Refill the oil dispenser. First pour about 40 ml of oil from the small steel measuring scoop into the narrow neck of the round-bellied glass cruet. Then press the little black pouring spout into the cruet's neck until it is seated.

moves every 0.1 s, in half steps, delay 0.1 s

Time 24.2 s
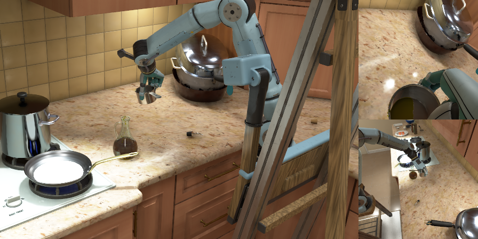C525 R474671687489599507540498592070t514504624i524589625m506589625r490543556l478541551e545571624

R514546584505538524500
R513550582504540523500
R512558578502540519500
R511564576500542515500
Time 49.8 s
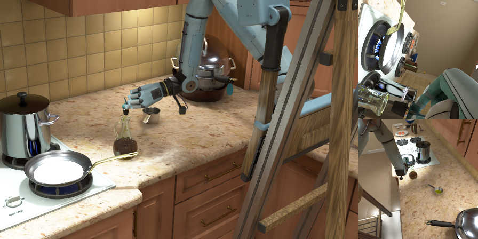C525 R458667645411538526470494405000t515538624i516555626m507544564r490542558l478542552e527553644

R500502500
R500504500501500497500
R501510502
R501514502
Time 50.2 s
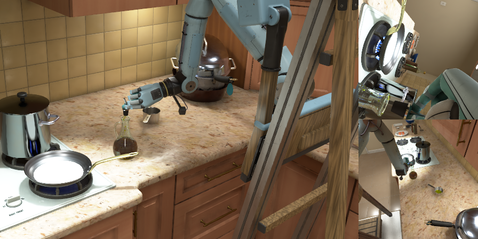C525 R457667645411538526470494405000t515538624i516555626m507544564r490542558l478542552e526554644

R501520502
R500522500
R502522499
R502522499
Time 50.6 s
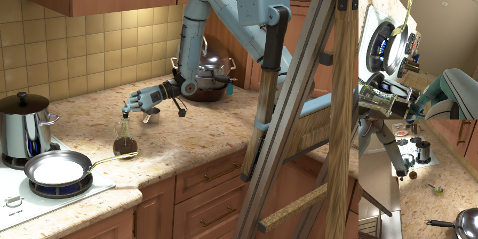C525 R457670645411539526470494405000t515538624i516555626m507544564r490542558l478542552e525556645

R502518499
R502516499
R502514499
R503512501502500499500
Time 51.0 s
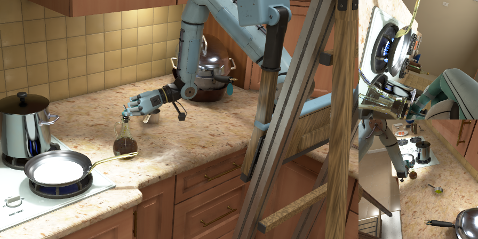C525 R457674645411539526470494405000t515538624i516555626m507544564r490542558l478542552e522559647

R503512503
R504514505
R504516505
R504518505t504506498r500501499
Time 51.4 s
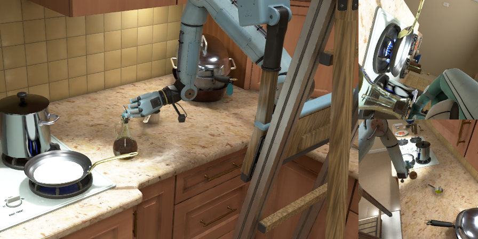C525 R457676646411538526470495405000t513539624i516556626m507544564r490542558l478542552e522561648

R506518504t503506498
R504518505
hold
hold
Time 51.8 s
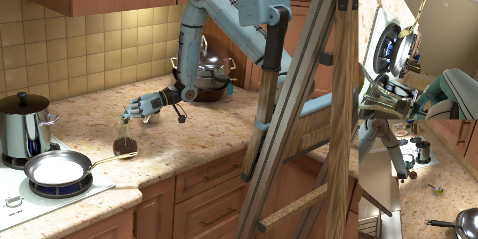C525 R458676646411537526470494405000t512541623i515559627m507544564r490542557l478542552e521562648

R503512503i502489497
R503508501t503503499i502490497m500500501r500500501
R501502497t503502500m500500502l500499501
R500496496i502491498m500500503r500499502l501499502
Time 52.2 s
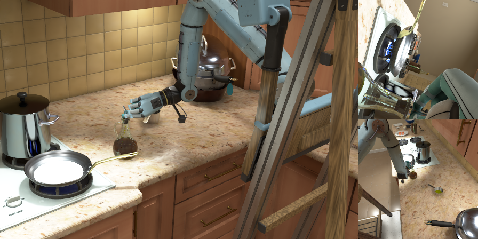C525 R458676646411538526470494405000t513541623i515559627m507544564r490542558l478542552e521562648

R500492496t502502500i501493498m500500503r500499502
R500490496r500499502l501499502
R500490496t501503499m500500502r500500502
R501490497i501496499r500500502l500500502
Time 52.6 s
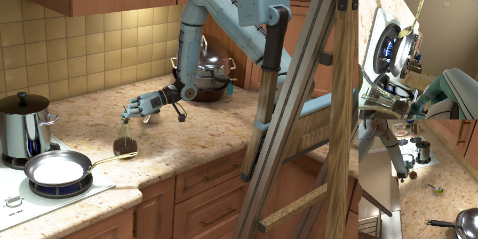C525 R457676646412539526470495405000t514539624i516557626m507544568r490541560l479540554e522560647

Rt500503499m500499502
Rl500500501
hold
Rr500499501
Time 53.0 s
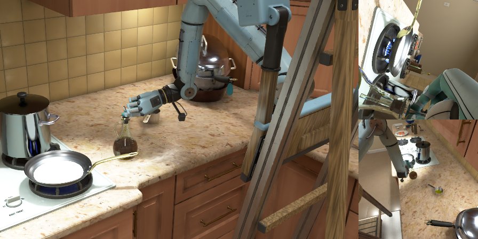C525 R457675645412539526470495405000t515539624i516556626m507543570r490541562l478540556e522559647

hold
Rt499502499i500497499
Rt500501500i500499500r500501500
Rt500499500i500501500r500501499
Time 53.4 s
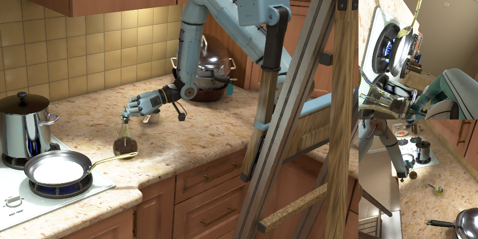C525 R457675645412539526470495405000t515538624i516556626m507543570r490540563l478540556e522559647

hold
Rt500499500i500501500
Rt500499500i500501500
Rt500497500i500503500
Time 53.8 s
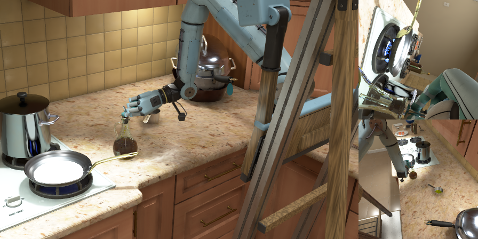C525 R457674645412539526470495405000t515537625i516557626m507543570r490541562l478540556e523559647

Rt500494500i499506500m500500501r500500501l500500501
Rt500491500i499508500m500500503r500500502l500500502
Ri499506499r500499503
Rr500500502
